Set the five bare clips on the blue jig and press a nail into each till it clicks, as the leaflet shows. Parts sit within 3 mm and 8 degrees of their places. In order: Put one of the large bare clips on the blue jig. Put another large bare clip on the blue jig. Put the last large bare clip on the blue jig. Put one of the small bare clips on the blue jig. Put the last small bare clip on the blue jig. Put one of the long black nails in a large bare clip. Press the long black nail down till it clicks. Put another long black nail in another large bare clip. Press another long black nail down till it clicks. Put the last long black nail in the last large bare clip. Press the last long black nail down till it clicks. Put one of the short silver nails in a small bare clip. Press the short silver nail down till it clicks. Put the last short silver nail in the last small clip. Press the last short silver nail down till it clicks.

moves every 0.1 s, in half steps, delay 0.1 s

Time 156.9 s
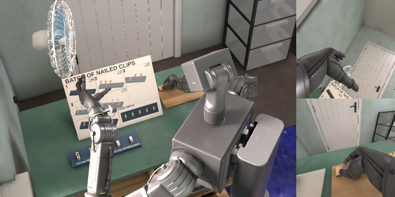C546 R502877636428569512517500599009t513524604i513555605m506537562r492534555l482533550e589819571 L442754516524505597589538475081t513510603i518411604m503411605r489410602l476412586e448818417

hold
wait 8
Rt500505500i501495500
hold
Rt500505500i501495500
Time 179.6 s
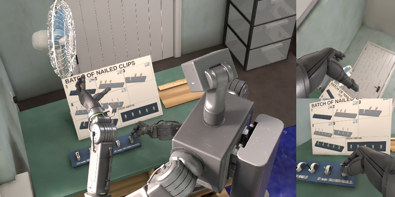C546 R465870550428569488483500598000t512531604i514543605m506537561r491534554l482533549e575842542 L442754516524505597589538475081t513510603i518411604m503411605r489410602l476412586e448817417

R502510499488500507500
R502510499493500505500
R502510499
R502512499
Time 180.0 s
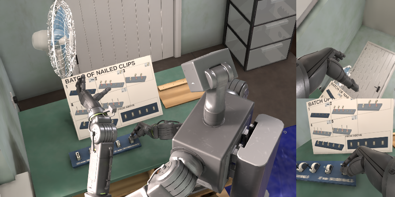C546 R464872550426565484483505598000t512531604i514543605m506537561r491534554l482533549e576842542 L442754516524505597589538475081t513510603i518411604m503411605r489410602l476412586e448817417

R502512499
R502510499
hold
R502502499
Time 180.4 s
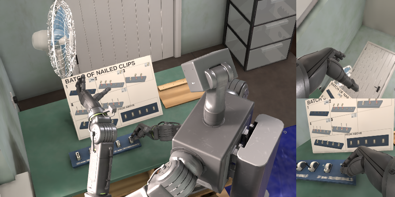C546 R464874550426565483483505598000t512531604i514543605m506537561r491534554l482533549e576842541 L442754516524505597589538476081t513510603i518411604m503411605r489410602l476412586e448817417

hold
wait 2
R502500499t501501500i500501500
Rt500499500i500501500
hold
